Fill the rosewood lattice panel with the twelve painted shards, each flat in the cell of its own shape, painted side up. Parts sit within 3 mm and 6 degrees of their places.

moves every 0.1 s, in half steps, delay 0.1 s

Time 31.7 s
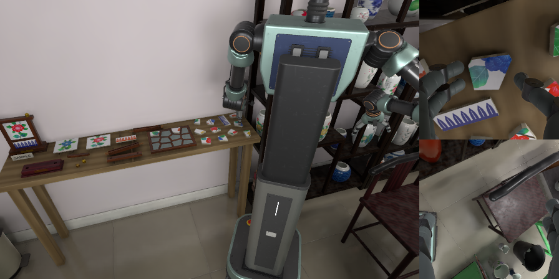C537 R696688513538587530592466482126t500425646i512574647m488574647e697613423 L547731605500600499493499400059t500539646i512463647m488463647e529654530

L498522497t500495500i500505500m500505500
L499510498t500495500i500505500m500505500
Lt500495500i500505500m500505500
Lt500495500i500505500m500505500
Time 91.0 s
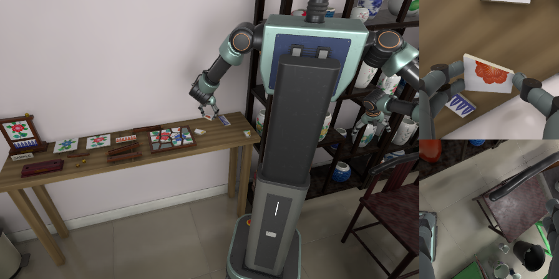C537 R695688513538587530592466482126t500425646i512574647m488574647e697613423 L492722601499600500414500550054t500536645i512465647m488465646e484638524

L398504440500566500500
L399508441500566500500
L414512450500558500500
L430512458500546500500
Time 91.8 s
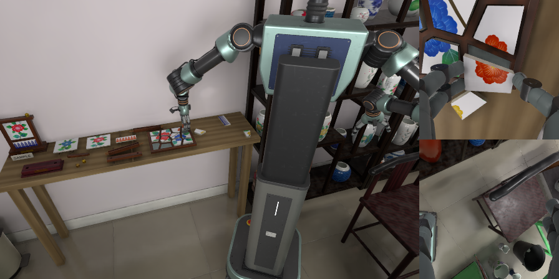C537 R695688513538587530592466482126t500425646i512574647m488574647e697613423 L461726583500600500467500594054t500536645i512465647m488465646e468624517

L502498499
hold
L500498500497498500500
L501506502492500499500
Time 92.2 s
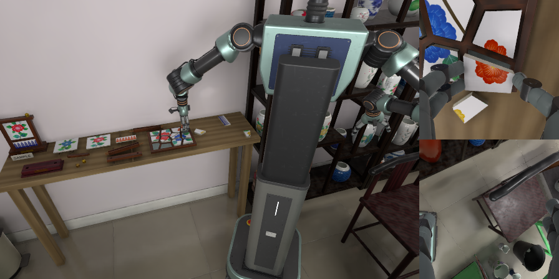C537 R695688513538587530592466482126t500425646i512574647m488574647e697613423 L461726583500600500468500595054t500536645i512465647m488465646e469625517

L502512503488500497500
L504514502489500496500
L503510500t500492499i500506499m500506499
Lt500497500i500502500m500502500
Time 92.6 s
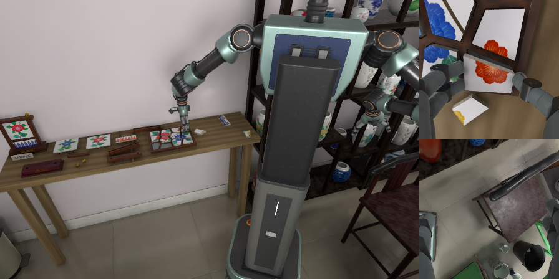C537 R695688513538587530592466482126t500425646i512574647m488574647e697613423 L461729583502600493468508594054t500536645i512465647m488465646e473629521

L500500497t500501500i500499500m500499500
Lt500502500i500498500m500498500
Lt500503500i500497500m500497500
Lt500502500
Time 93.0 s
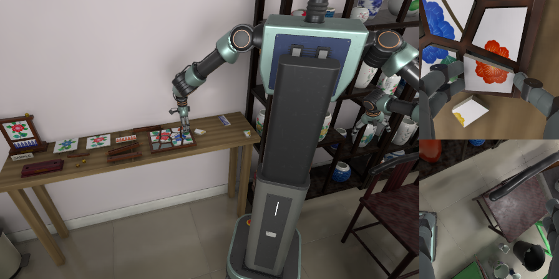C537 R695688513538587530592466482126t500425646i512574647m488574647e697613423 L461730583502600493468507594058t500538645i512463647m488463647e473630521

hold
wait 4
L502498499
hold
hold
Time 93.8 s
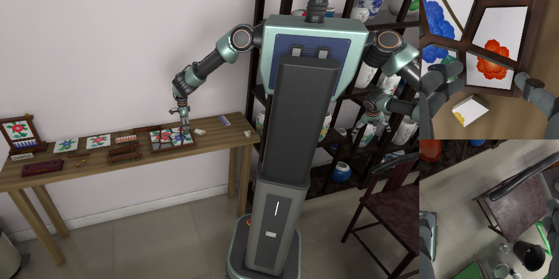C537 R695688513538587530592466482126t500425646i512574647m488574647e697613423 L461730583502600493468507594061t500540645i512462647m488461647e473630521

L502484499t500496500i500504500m500504500
L506472498t500495500i500505500m500505500
L528466496500496500500t500495500
L558466493500490500500t500495500i500505500m500505500
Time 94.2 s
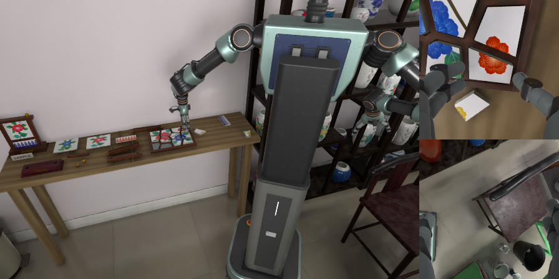C537 R695688513538587530592466482126t500425646i512574647m488574647e697613423 L464725583502600493467507594053t500536645i512465647m488465647e470626519

L588474493503478500500t500499500i500501500m500501500
L608486490503464500500t500496499i500504499m500503499
L617496488501458502500t500498500i500503500m500503500
L618498489501456502500t500497500
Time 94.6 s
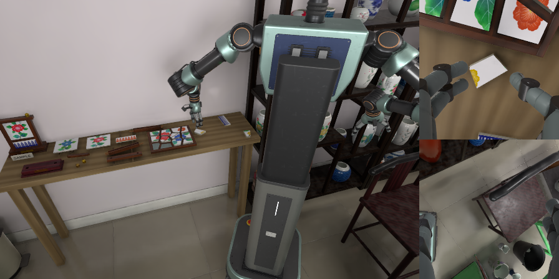C537 R695688513538587530592466482126t500425646i512574647m488574647e697613423 L485722581502600495446505584046t500532645i512469646m488468646e472629514

L621500490503454500500
L618500489503454500500t500497500i500503500m500502500
L621500490501454502500t500500501i500501500m500501500
L621500490501456502500t500501500i500500499
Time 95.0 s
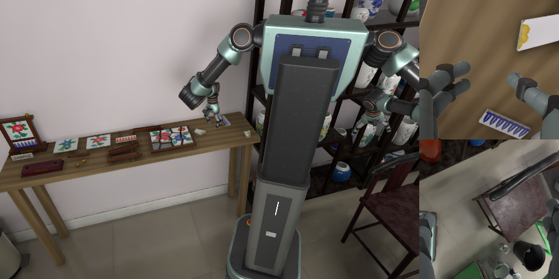C537 R695688513538587530592466482126t500425646i512574647m488574647e697613423 L511722579502600498421503562042t500530645i512471647m488470646e486642508

L624500490501456502500i500499500
L620502488501454502500
L615508489501456502500
L613512489501458502500
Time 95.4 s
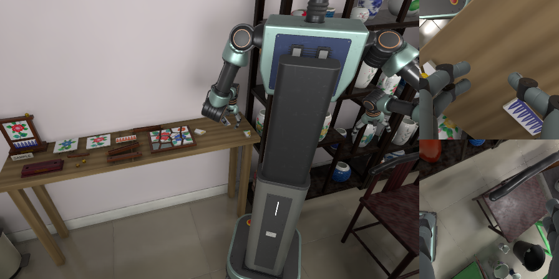C537 R695688513538587530592466482126t500425646i512574647m488574647e697613423 L537723577502600499405502532044t500531645i512470647m488470646e512654503

L601516490500462503500
L582516492501468502500
L555514496501478502500
L533512497500486500500
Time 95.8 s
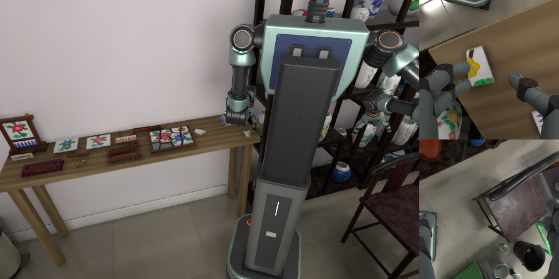C537 R696688513538587530592466482126t500425646i512574647m488574647e697613423 L555726576500600500400500509044t500531645i512470647m488470646e533657500

hold
L500502497
hold
hold
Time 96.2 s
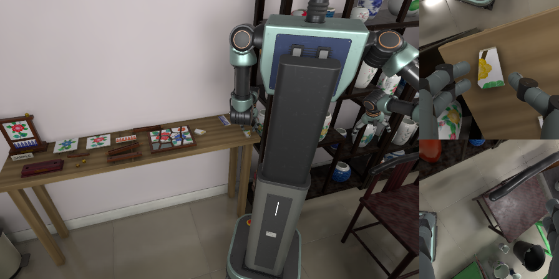C537 R695688513538587530592466482126t500425646i512574647m488574647e697613423 L558727575500600500400500506044t500531645i512470647m488470646e535657500

hold
hold
hold
L496500501
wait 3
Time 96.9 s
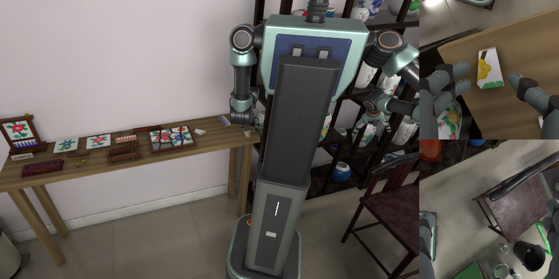C537 R696688513538587530592466482126t500425646i512574647m488574647e697613423 L557727576500600500400500506044t500531645i512470647m488470646e535657501

L499506506
L499512511501502502500
L499516511
L498516504
L497522500
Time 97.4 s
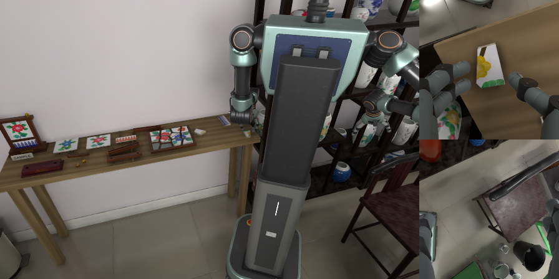C537 R696688513538587530592466482126t500425646i512574647m488574647e697613423 L557730578499600500400499507044t500531645i512470647m488470646e535657503

L499526498t500496500i500504500m500504500
L499522498i500505500m500505500
L499512498t500495500i500505500
Lt500496500i500505500m500505500
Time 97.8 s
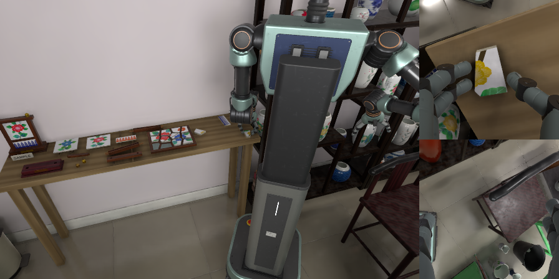C537 R696688513538587530592466482126t500425646i512574647m488574647e697613423 L557735577499600500400499507038t500528645i512473647m488474646e535657504

Lt500496500i500505500m500505500
Lt500501500i500505500m500501500
Lt500499500i500501500
Lt500496499i500502499m500503499
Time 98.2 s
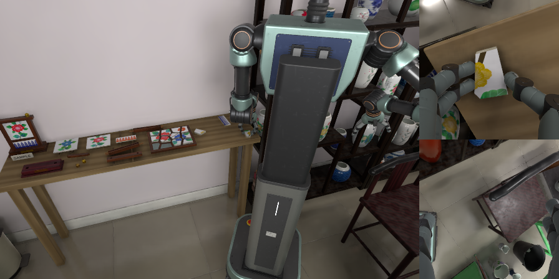C537 R696688513538587530592466482126t500425646i512574647m488574647e697613423 L557735577499600500400499507034t500527646i512477647m488476647e535657504

Lt500491497i500504498m500506498
Lt500489497i500507498m500508498
hold
L498496501
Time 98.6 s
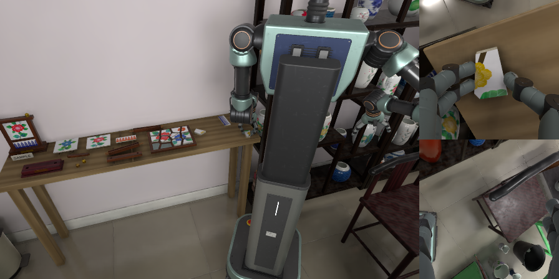C537 R696688513538587530592466482126t500425646i512574647m488574647e697613423 L557735577499600500400499507031t500525645i512477646m488476646e535657504

L498484501
L496468498m500508498
L482452493
L461440489
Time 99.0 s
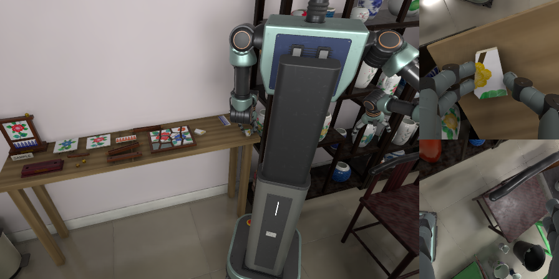C537 R696688513538587530592466482126t500425646i512574647m488574647e697613423 L557731577500600500400499507031t500525645i512477646m488476646e534657502

L424450480
L395470472500498500500
L381486471
L376494470
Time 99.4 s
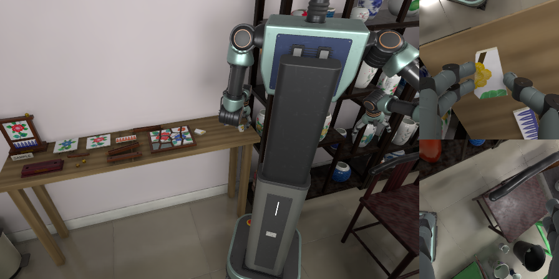C537 R696688513538587530592466482126t500425646i512574647m488574647e697613423 L540722573499600501400499506031t500525645i512477646m488476646e511653497

L377500471499498498500
L377500471
L378500470
L380500469
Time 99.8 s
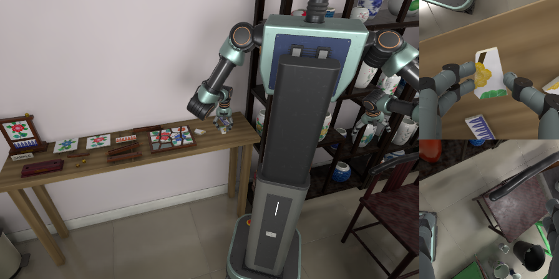C537 R695688513538587530592466482126t500425646i512574647m488574647e697613423 L513722566500600500400500505031t500525645i512477646m488476646e480636497

L378498470500498500500
L376498470
L377498471
L380498472
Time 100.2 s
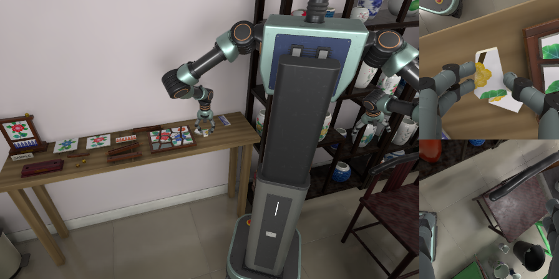C537 R695688513538587530592466482126t500425646i512574647m488574647e697613423 L487722560500600500400500504031t500525645i512477646m488476646e460611504

L377498471
L381500471500498500500
L378500470
L381502471
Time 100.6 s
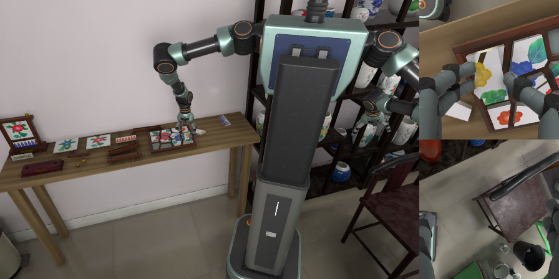C537 R695688513538587530592466482126t500425646i512574647m488574647e697613423 L460722553500600500400500503031t500525645i512477646m488476646e454594515

L382504472501498502500
L384508471
L396512474
L416514476
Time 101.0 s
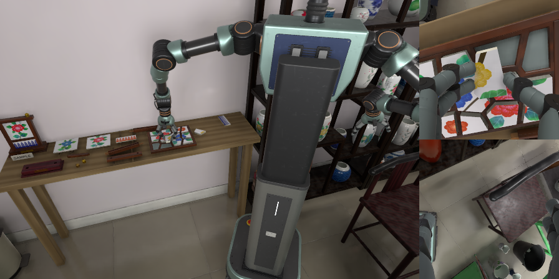C537 R695688513538587530592466482126t500425646i512574647m488574647e697613423 L435724547500600500400500502031t500525645i512477646m488476646e455599509

L439510484498500501500
L461506489
L482502493
hold
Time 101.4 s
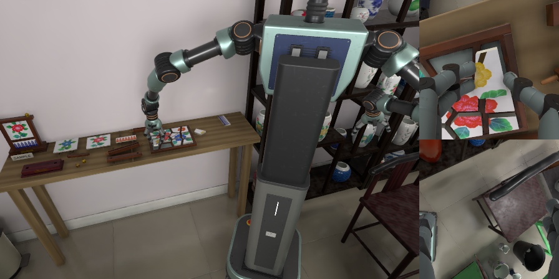C537 R695688513538587530592466482126t500425646i512574647m488574647e697613423 L423726544500600500400500502031t500525645i512477646m488476646e458607507

L500498500
hold
hold
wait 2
L504498499
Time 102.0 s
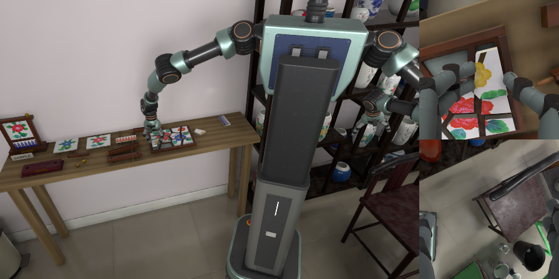C537 R695688513538587530592466482126t500425646i512574647m488574647e697613423 L423726544500600500400500502031t500525645i512477646m488476646e458607507

L506496501
L503496500
hold
hold
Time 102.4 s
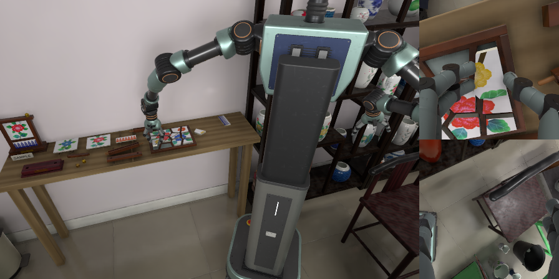C537 R695688513538587530592466482126t500425646i512574647m488574647e697613423 L423726544500600500400500502031t500525645i512477646m488476646e458606507

L500510497502498499500
L502520496
L502520496
L502512499500498500500t500494499i500505499m500506499
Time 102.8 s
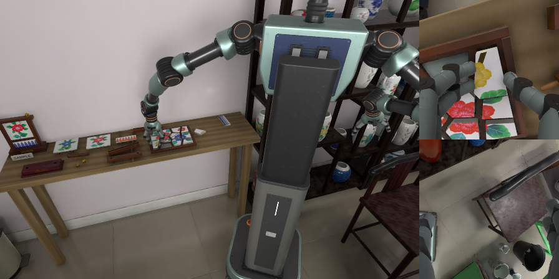C537 R695688513538587530592466482126t500425646i512574647m488574647e697613423 L423730544500600500400500501031t500525645i512477646m488476646e460611506

L502506499t500498500i500502500m500502500
L502502499500500500500t500501500i500499500m500499500
Lt500502500i500498500m500498500
Lt500503500i500497500m500497500
